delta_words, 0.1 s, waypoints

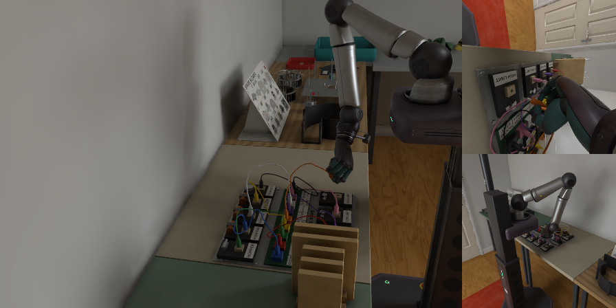R 288 786 1298, -62 78 -7, 24 11 -96, 2, tips 18 34 106, 19 57 108, 6 45 64, -10 43 57, -21 42 52. Base. Camera 885, -3 46 89, 100 6 0

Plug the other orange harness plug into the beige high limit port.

R right 2 down 30 near 4 tipnear 12 ccw 1 tipleft 4 close 2t500506497i501493497m500500499r500500500l500500500 B500500500
